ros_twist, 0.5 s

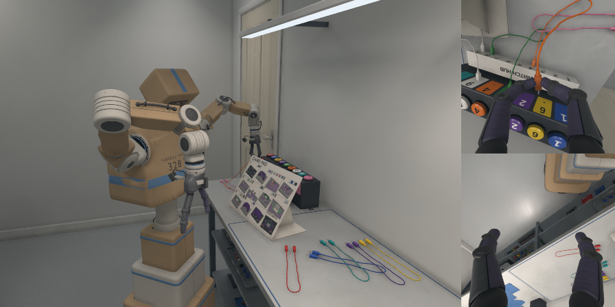R 338 -318 270, 0 0 -100, 0 100 0, 126, tips 0 -74 146, 0 74 147. L 200 670 184, 14 -19 -97, -80 55 -22, 4, tips 0 11 143, 0 -10 143. Base. Camera 777 -1081 699, -38 89 -25, 92 39 0

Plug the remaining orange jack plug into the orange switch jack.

right_twist: {linear: {x: 0.000, y: 0.000, z: 0.000}, angular: {x: 0.00, y: 0.00, z: 0.00}}
right_gripper: {position: 0.126}
right_thumb: {thumb_x: 0.000, thumb_y: 0.000, thumb_z: 0.000}
right_index: {index_x: 0.000, index_y: 0.000, index_z: 0.000}
left_twist: {linear: {x: 0.201, y: -0.133, z: -0.017}, angular: {x: 0.27, y: 0.15, z: -0.43}}
left_gripper: {position: 0.000}
left_thumb: {thumb_x: 0.000, thumb_y: 0.000, thumb_z: 0.000}
left_index: {index_x: 0.000, index_y: 0.000, index_z: 0.000}
cmd_vel: {linear: {x: 0.000, y: 0.000}, angular: {z: 0.000}}
